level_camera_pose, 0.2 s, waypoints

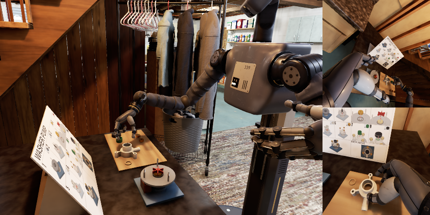R -154 422 899, 20 82 -54, -94 0 -35, 36, tips 15 12 124, 15 82 125, 6 43 75, -10 40 66, -22 39 60. L 236 138 398, -50 11 86, 76 -41 50, 96, tips 15 12 123, 21 -106 124, 4 -106 125, -13 -107 122, -28 -104 102. Base. Camera 1281, 1 29 96, 100 -3 0
R461606475520582446406500465036t500500500i500500500m500500500r500500500l500500500 L559534350450511586576459550096t500500500i500500500m500500500r500500500l500500500 B500500500

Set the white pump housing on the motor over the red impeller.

R462610472520582446406500465035r500500499l501499499 L559535350
